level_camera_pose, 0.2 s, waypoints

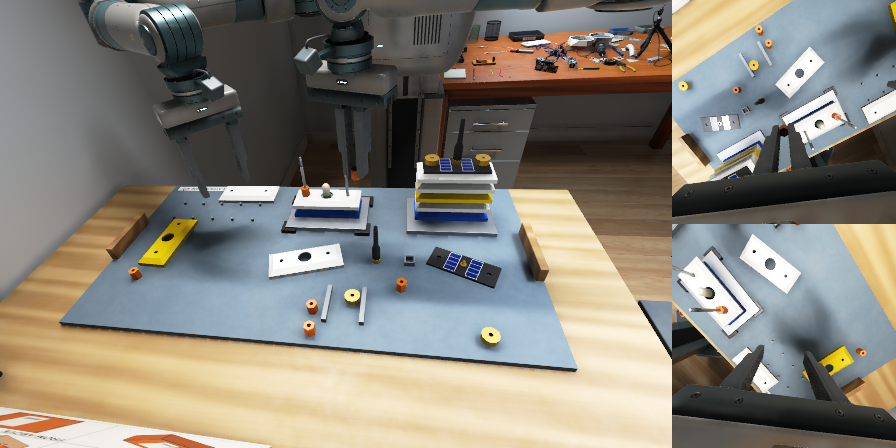R -249 351 568, 0 100 0, -82 0 -57, 73. L 6 314 521, 0 100 -1, -87 0 50, 15. Base. Camera 1344, -6 64 76, 100 9 0
R438588392500600500418500443073 L502579380500600499413500550015 B500500500

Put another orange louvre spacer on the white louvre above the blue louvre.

R421596389500600499403500474073 L498575394500600500420500560009
